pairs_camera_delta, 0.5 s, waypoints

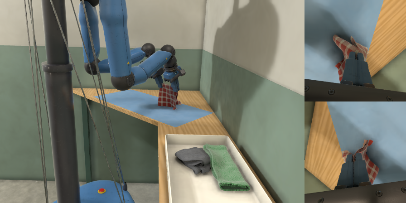R 130 -69 1383, 24 78 57, -66 56 -50, 5. L 49 -95 1463, 32 81 50, 66 -56 49, 3. Base. Camera 1241, 2 -96 -28

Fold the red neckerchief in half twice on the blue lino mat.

R: position x=-64 y=+54 z=-17 rotation rx=-3.0 ry=-0.9 rz=+3.3 grip=-5 | L: position x=-65 y=+53 z=-17 rotation rx=-3.4 ry=-0.9 rz=+2.9 grip=+2 | base forward=+0 left=+0 turn_left=+0.0
